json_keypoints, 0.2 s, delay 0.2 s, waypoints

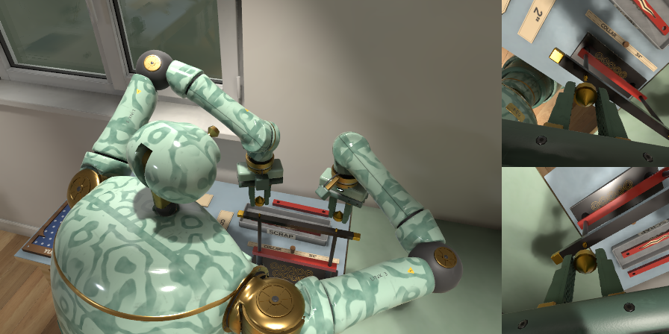R 467 -168 308, 0 -1 -100, -7 100 -1, 26. L 386 26 308, 0 1 -100, 73 -69 -1, 26. Base. Camera -201 -424 1032, 60 49 -64, 62 -78 -1
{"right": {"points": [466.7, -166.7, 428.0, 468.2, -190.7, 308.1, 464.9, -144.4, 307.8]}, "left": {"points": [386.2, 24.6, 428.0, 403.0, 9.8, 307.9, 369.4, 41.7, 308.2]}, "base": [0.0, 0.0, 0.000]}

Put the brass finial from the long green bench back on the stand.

{"right": {"points": [466.4, -167.2, 413.6, 466.4, -178.1, 293.7, 465.2, -158.1, 293.6]}, "left": {"points": [386.8, 24.2, 413.4, 393.4, 18.3, 293.4, 379.0, 32.2, 293.5]}, "base": [0.2, 0.0, 0.000]}
